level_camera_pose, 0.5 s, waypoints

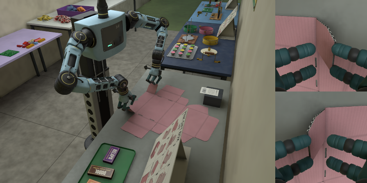R -82 859 1087, 15 97 20, 55 -25 79, 18, tips 19 -20 107, 19 15 107, -19 15 107, -19 -19 107. L 86 860 1330, -15 97 -20, 56 25 79, 19, tips 19 20 107, 19 -15 107, -19 -15 107, -19 20 107. Base. Camera 919, -2 57 82, 100 3 0
R480715522515597520555475579018t500500500i500500500m500500500r500500500 L521715582485597480556525579019t500500500i500500500m500500500r500500500 B500500500

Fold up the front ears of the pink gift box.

R492720540525590536551456574017t500502500i500501501m500501501r500503500 L509721564475590465552543574015t500497500i500499501m500499501r500495500
